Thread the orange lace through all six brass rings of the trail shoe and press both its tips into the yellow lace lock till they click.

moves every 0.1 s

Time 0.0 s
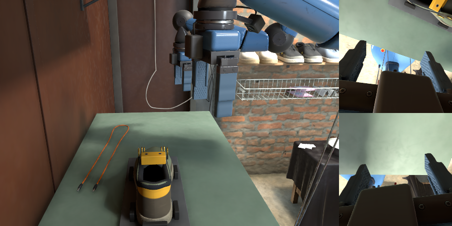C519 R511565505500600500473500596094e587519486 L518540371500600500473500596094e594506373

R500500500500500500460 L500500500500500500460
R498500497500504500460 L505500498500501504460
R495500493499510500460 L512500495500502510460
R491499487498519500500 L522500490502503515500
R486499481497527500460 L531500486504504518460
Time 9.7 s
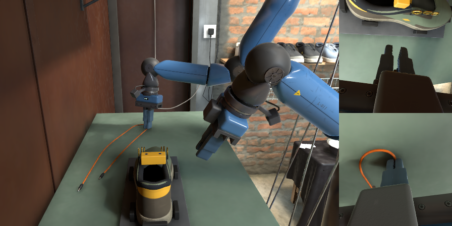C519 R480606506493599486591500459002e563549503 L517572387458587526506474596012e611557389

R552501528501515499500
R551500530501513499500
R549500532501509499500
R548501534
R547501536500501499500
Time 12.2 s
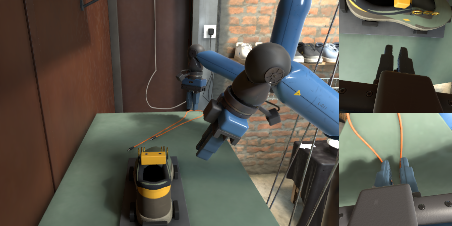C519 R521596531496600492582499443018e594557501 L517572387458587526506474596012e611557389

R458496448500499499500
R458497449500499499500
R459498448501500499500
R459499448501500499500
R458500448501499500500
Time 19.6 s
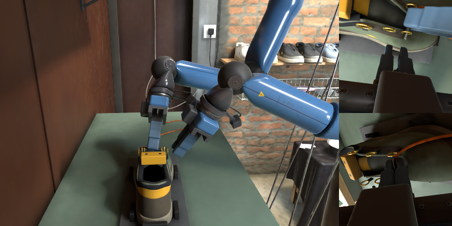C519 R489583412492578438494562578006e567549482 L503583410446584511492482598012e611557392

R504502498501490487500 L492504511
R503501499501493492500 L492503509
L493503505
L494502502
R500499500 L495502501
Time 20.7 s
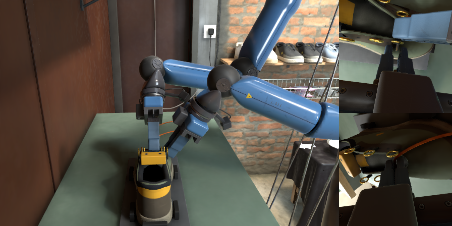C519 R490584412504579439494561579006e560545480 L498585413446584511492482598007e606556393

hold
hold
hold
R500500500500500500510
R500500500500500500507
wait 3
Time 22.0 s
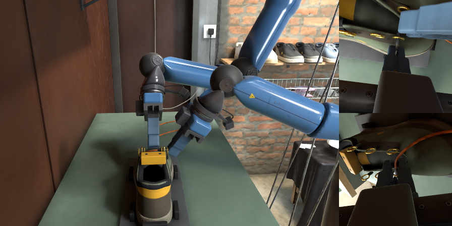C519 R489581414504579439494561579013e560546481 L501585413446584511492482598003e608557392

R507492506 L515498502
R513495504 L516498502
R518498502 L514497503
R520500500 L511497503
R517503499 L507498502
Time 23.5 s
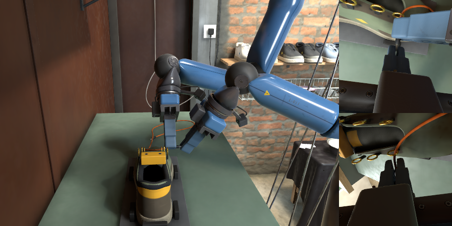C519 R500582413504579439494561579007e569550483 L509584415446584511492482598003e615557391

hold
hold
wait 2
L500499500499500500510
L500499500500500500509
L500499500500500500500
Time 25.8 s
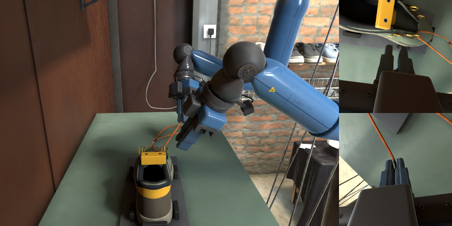C519 R511583464498586449424532557006e589556497 L505569393455584530493464593012e602556388

R517504563509482516500 L483491483505502496500
R517504562510481517500 L481494488505502495500
R517505562511479520500 L480497493503502493500
R516504554511478521500 L477499496501503492500
R512503540511478520500 L475500498501504491500
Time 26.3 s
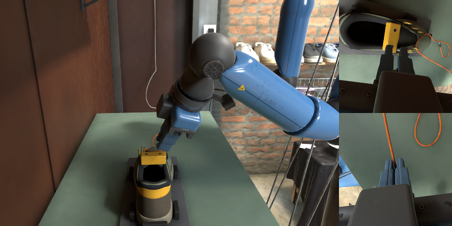C519 R520585497483590459404493525006e602557497 L494567387466586538493458590012e584551383

R507502525509481516500 L474500500500505489500
R503501510506485511500 L474500500500505489500
R502499493502485508500 L478500501500505489500
R503495475500481506500 L483500503500505490500
R504492459498478506500 L488501505499504491500
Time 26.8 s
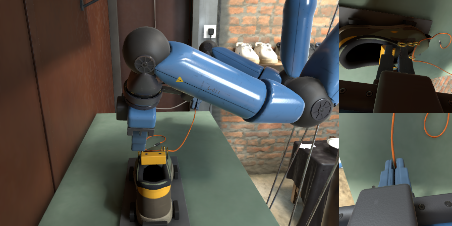C519 R522585498477589460405471491006e607557495 L482567388488590541493458591012e563539379

R505490447497478505500 L492502506496503491500
R505489440497478505500 L493504506495503492500
R504490436497477506500 L493506507495503492500
R502492435498477506500 L493508507495503491500
R498493436499480507500 L493509507495503492500
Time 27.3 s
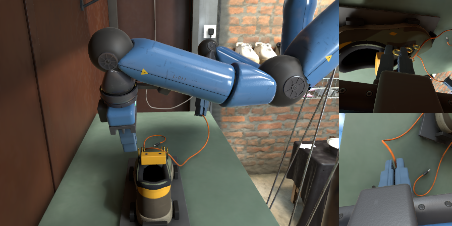C519 R525580466488585449421461453006e607557498 L477570391507594534492466594012e551529382

R493494436499482507500 L494509506495502493500
R489494436499482507500 L496507506496502494500
R485495437499482507500 L497505505497502495500
R481495438500482508500 L498504503497501497500
R477495443499479508500 L499502502
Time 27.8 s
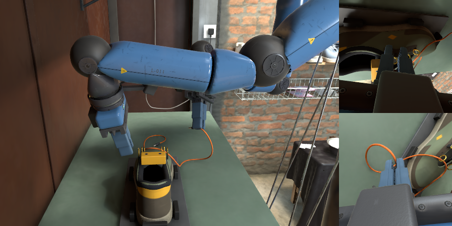C519 R519578432495584446448452430006e591556493 L475574394518595527492474596012e544521385

R472495451498476508500 L500501501500500499500
R468495463497472506500
R464496477496468502500
R462496486495467499500
R465496488496470499500
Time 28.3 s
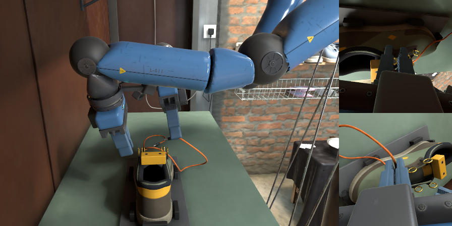C519 R502576413520581444495444417006e561546479 L475574394519594527492474596012e544520385

R470497488497476499500
R480499487497486498500
R489500488498494497500
R496500493
hold
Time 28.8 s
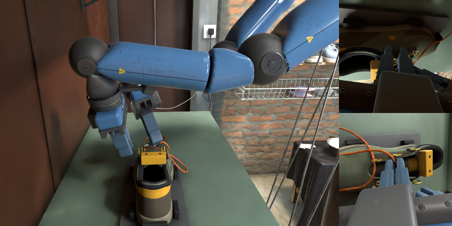C519 R492575407537577448513440421006e543531471 L475574394519594527492474596012e544520385

hold
hold
hold
R500502499
R500503498
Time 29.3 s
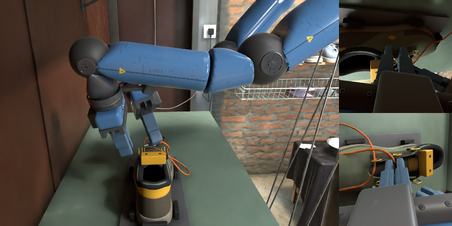C519 R492576407537577448513440421006e543532471 L475574394519594527492474596012e544520385

R499504497
R499504497
R497503498 L500501501500501500500
R495501498500501501500 L499503503500501498500
R494501497501504503500 L498505506500501497500
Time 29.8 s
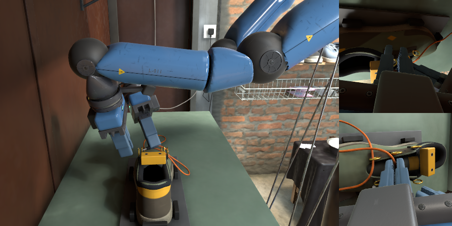C519 R491578405536577448513440421006e542530470 L475575395521594527493474596012e542519385

R494503497501507506500 L498505508500501497500
R495504497501510509500 L499505510
R496503497502512511500 L500504511500500499500
R497502497502512512500 L503504512
R498502497502511511500 L505504512
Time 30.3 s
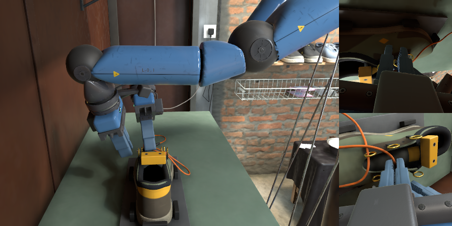C519 R488579404513583445508444417006e551538472 L474578400524593527493474596012e540515388

R499501498501507507500 L507504509
L507504506
L506504503
L505503502
L503501501
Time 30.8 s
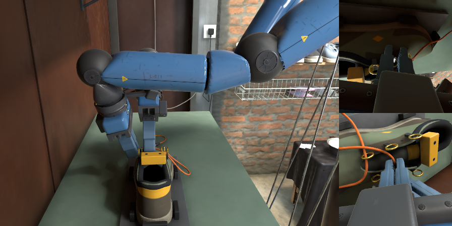C519 R487580403504584446506445416006e555541473 L478580403524593527493474596012e544521389

hold
hold
L500500500500500500488
hold
hold
hold
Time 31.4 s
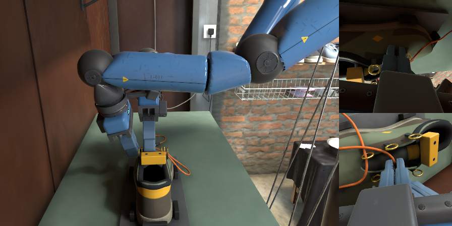C519 R487580403504584446506445416006e555541473 L478580404524593527493474596005e544521389

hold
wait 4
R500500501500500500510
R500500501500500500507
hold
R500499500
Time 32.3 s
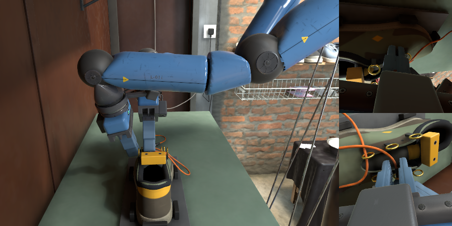C519 R487580403504584446506445417016e555541473 L478580404524593527493474596003e544521389

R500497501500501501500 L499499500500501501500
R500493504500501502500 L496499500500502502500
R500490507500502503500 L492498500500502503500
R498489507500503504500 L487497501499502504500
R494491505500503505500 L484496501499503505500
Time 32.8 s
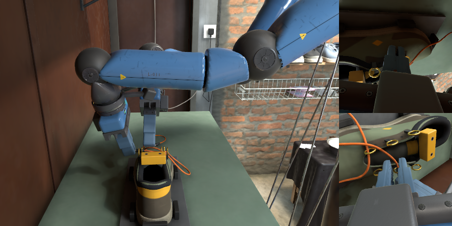C519 R487576406499584445506446416013e557542475 L474580403521594526497474597003e542518390

R487495502500503505500 L484496502500503505500
R482498500500503504500 L485496502500503505500
R481500498500502503500 L488496502500502504500
R483502497500501502500 L493496501
R488504497 L497498501500501501500
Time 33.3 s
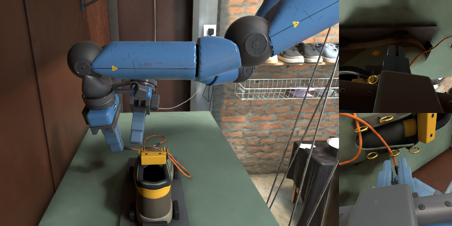C519 R478575405491583446506446416013e553540473 L467578404515596525503475597003e538513390

R495506496500501501500
R498506496
R501505497 L501499500
R500502498
R500501499
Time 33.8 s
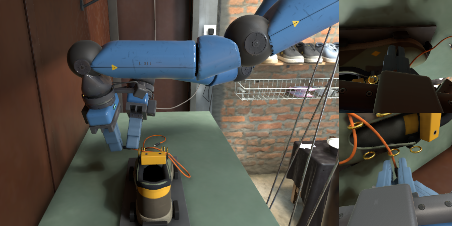C519 R477578404490583446506446416013e553539473 L467578404515596524504475597003e538513390

hold
R501500500500500500487
R501500500
hold
hold
hold
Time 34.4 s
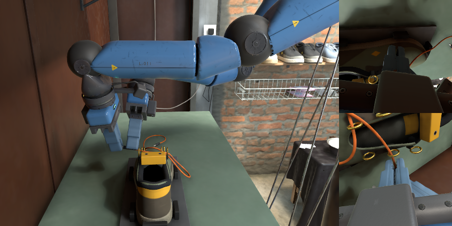C519 R477578403490583446506446416006e553539472 L467578404515596524504475597003e538512390

hold
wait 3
L500500500500500500510
hold
hold
hold
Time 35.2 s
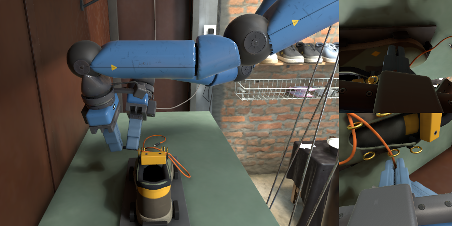C519 R477578403490583446506446416006e553539472 L467578404515596524504475597010e538512390

hold
hold
L501499500
L499496498505499501500
R500500501500500499500 L497493495510499502500
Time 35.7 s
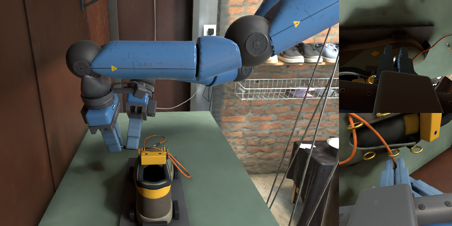C519 R477578404490583446506446416006e553539472 L467577404514595529503470595013e538513390

R498499507499502495500 L498492492510499503500
R496498515497506490500 L500491492509498504500
R492499527496510483500 L503491490506496504500
R488499538496514479500 L507491488503495504500
R484499548497519481500 L511491486501495504500
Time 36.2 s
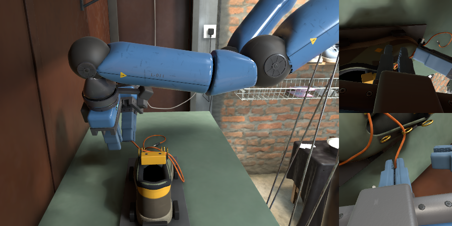C519 R472578417502581442475444421006e547537477 L468572398504591540500460591013e544521383

R482501555500523485500 L513491485501496504500
R482502558501523487500 L516491484501496503500
R481503559502523488500 L518492484500496503500
R480504559502523488500 L518494485500496503500
R479504558502523488500 L517495488501496504500
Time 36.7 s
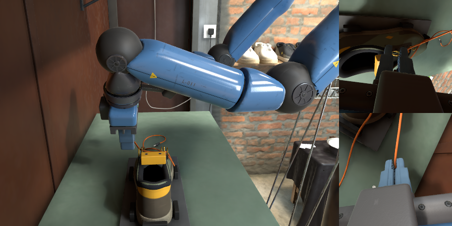C519 R462579446497582443435455438006e543536490 L477568390495591541496459591013e556533380

R478504555502525487500 L517497491501495505500
R479504551502527486500 L519499493500495506500
R484503536502525488500 L523499496500495509500
R489501518502521490500 L526499498500494511500
R494499503501517491500 L528499500500494512500
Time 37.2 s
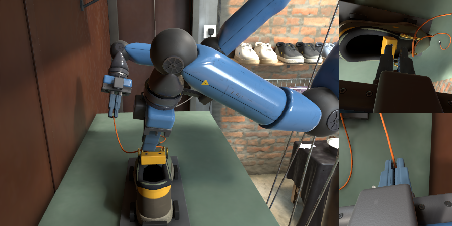C519 R451581468492585449405478478006e536531498 L489567387475589539493458590013e573545381

R496496492499516491500 L529500500500494512500
R496494475498520489500 L525500501500495511500
R496491458498524486500 L520500502500496510500
R497489446498527484500 L516502502500496508500
R500489440498528483500 L514504501501497507500
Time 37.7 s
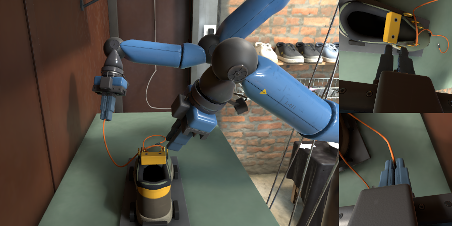C519 R450577449492586450402503521006e534528490 L501567388455582536493457590013e595554385

R505491438500528484500 L513505501502497506500
R510492438503528485500 L513506501502497506500
R515493440504527486500 L511507501502497506500
R520494442504527486500 L509506502502498505500
R525496447505528485500 L507505502501499503500
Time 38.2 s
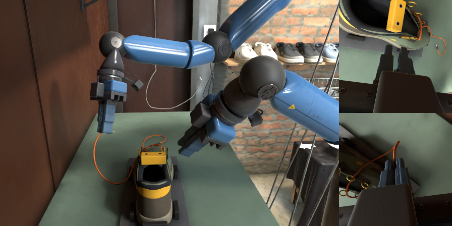C519 R457574419492591459426522563006e535525472 L507570389446576536493454588013e609557389

R527495454504530484500 L505503500500499502500
R529495469498534486500 L502502500
R530496483492536489500
R534498491489536492500
R536498493489535493500
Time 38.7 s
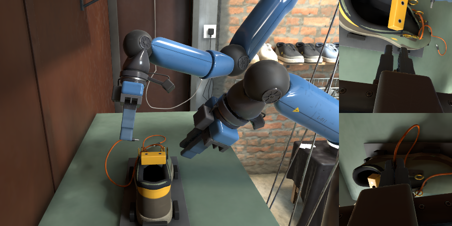C519 R475572403487590458491541591006e548534467 L508571389444575535493453588013e612557390

R534499493491528495500
R528500492493519497500
R522504491495511499500
R517506492497504501500
R510504496
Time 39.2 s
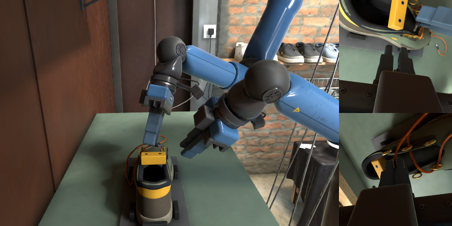C519 R488573399478586454514550585006e563545471 L508571389444575536493453588013e612557390

hold
hold
hold
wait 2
R500501499500501500500
R501503499
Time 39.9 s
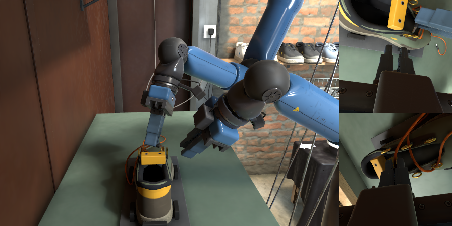C519 R489573399478586453515550585006e564545471 L508571389444575535493453588013e612557390

R501504499
R502504498
R504503498 L501501501
R506501498 L501504503
R507500497502496498500 L500506505
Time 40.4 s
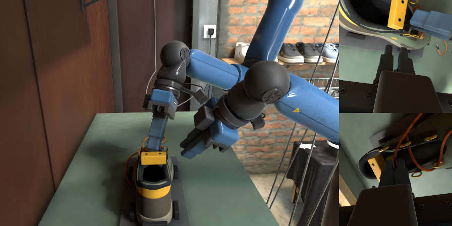C519 R490575398478586454515550585006e565546471 L508572389444575535493453588013e613557390

R507501497504491496500 L500507507
R505501496506488494500 L499507508
R504502496508486493500 L497506509
R503502497509485493500 L494504511
R503501498508486494500 L492503512
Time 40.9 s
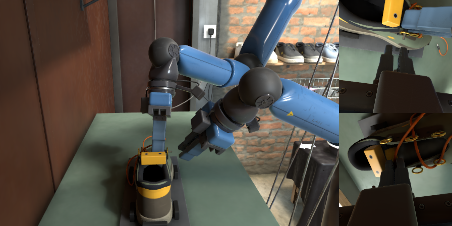C519 R493576396497592462499538592006e557539465 L507576394444575535493453588013e613557390

R502500499505492496500 L492502510
L493502507
R501499500 L494502504
L495502501
L497501500
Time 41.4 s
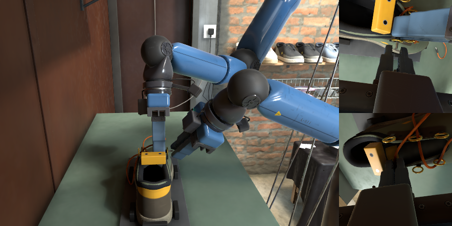C519 R494576395502594466494534594006e555537463 L503577398444575535493453588013e611557390

hold
hold
L500500500500500500487
hold
hold
hold
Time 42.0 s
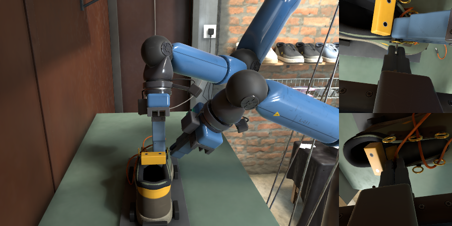C519 R494576395502594466494534594006e555537463 L502577398444575536493453588004e610557390

hold
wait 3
R500500501500499500510
R500500501500499500507
R500500500500500500500
hold
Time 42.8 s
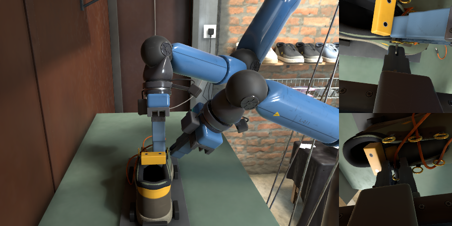C519 R493576395502594466494534594016e555537463 L502577398444575535493453588003e610557390

R501495501 L505499500
R500487504 L514499501
R499486511499500502500 L522500501499502500500
R498491521497500505500 L528501500497504499500
R497498535496500508500 L534504496493507498500
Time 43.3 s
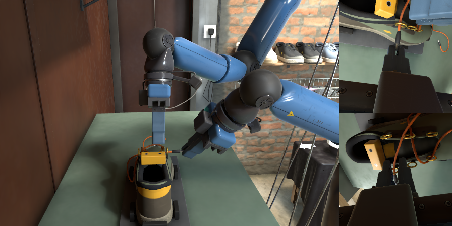C519 R493572400499593464493536593013e556539466 L511578397446576535496455589003e618557391

R495501547494499510500 L540509489489511497500
R495504551495507507505 L543514480487513496500
R496506548498520498500 L543519473486513496500
R498507542501530491500 L541524469486513496500
R499508536502536487500 L539527466486513495500
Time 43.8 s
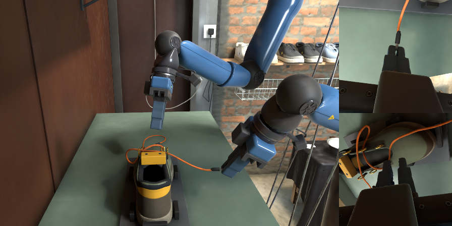C519 R490574426486591461515541590014e566549481 L534586387458587527515477596003e631555396

R499510532503538485500 L534529468486514495500
R499511530503538484500 L527530472485514495500
R500511530502539485500 L518527479486512496500
R500512530503539486500 L508522488489510497500
R500513529503539488500 L497518498493507498500
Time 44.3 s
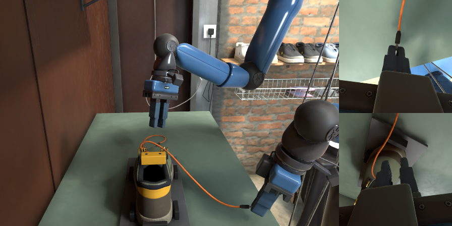C519 R490580443489596476581523554018e567549484 L547600374470594514537498593003e636554400

R500514529504540491500 L484515505
R500517529504540492500 L478511508
R499519529504540493500 L480507508500500500500
R499520528505540493500 L487504506
R500521527505540493500 L495502503
